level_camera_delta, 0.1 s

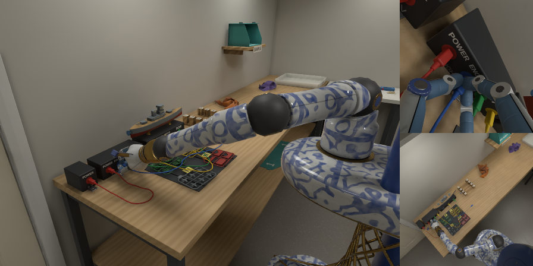R -282 469 791, -71 50 50, 30 -43 85, 4, tips 0 -13 145, 2 1 144, -13 8 145. Base. Camera 514, 0 41 91, 100 0 0

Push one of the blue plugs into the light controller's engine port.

R498501502500500500503t500498500i502501500m499500500 B500500500
